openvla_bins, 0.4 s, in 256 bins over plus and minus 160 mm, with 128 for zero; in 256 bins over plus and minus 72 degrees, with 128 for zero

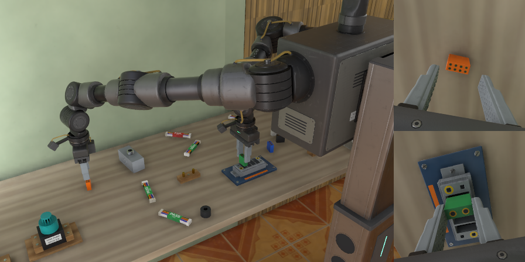R 166 89 1379, 3 86 51, -49 -43 76, 33. L -382 139 1337, 3 86 51, -26 -48 84, 52. Base. Camera 858, -3 -86 -51

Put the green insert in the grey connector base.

130 132 129 128 128 128 0 128 128 128 128 128 128 121 128 128 128
